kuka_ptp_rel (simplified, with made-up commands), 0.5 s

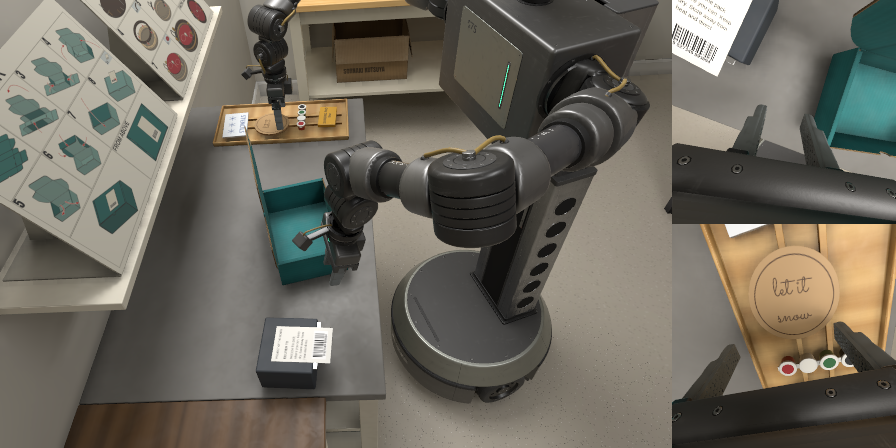R joints 98 60 -123 93 -62 3 -40, 483 -491 65, 2 2 -100, -29 -96 -2, 110. L joints 105 28 -119 110 -58 -5 -15, 537 184 143, 20 -9 -98, -9 -99 8, 40. Torso joints 754. Base. Camera 677 764 943, -17 -65 -74, -95 32 -6

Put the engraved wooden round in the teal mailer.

R: PTP_REL {A1 -0.02, A2 0.32, A3 -0.03, A4 0.28, A5 0.14, A6 -0.52, A7 -0.33}
L: PTP_REL {A1 -0.01, A2 -0.12, A3 0.02, A4 -0.01, A5 -0.04, A6 -0.05, A7 0.11}
